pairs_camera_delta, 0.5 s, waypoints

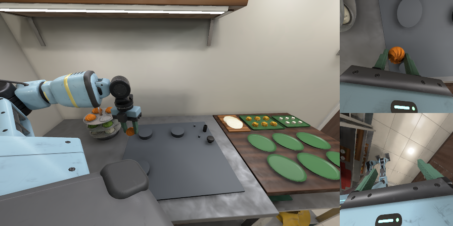R 399 268 -133, 0 85 52, 66 39 -64, 110. L -181 81 527, 0 85 53, 98 10 -17, 43. Base. Head 49 32. Camera 1312, 0 -85 -52

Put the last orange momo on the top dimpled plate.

R: position x=+0 y=+0 z=+0 | L: position x=-121 y=-73 z=+33 rotation rx=+0.0 ry=-0.2 rz=+0.4 grip=-1 | base forward=+0 left=+0 turn_left=+0.0
